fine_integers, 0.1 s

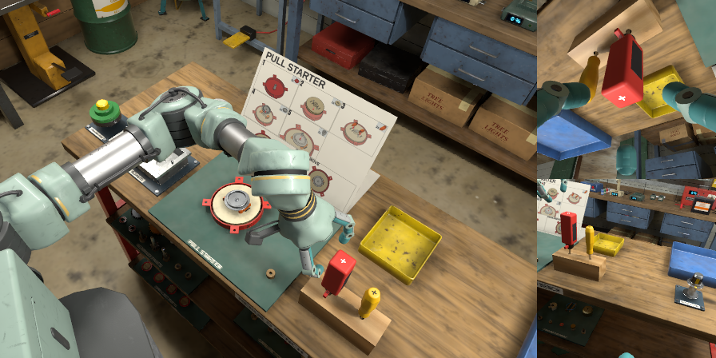R 314 -411 311, 79 60 -12, 52 -76 -38, 142, tips 0 -82 147, 71 41 147, -71 41 147. L 526 47 289, 35 -12 -93, -26 94 -22, 64, tips 0 40 146, 34 -20 146, -35 -20 147. Base. Camera 251 -227 950, 31 54 -78, 88 -47 3
31434,-41069,31127,-19423,-2472,-15023,14210,0,-8182,14668,7069,4080,14674,-7070,4080,14674,52609,4700,28873,-4190,27673,-2527,6391,0,3988,14649,3414,-2045,14615,-3478,-2015,14659,0,0,0

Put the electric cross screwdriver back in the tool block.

done
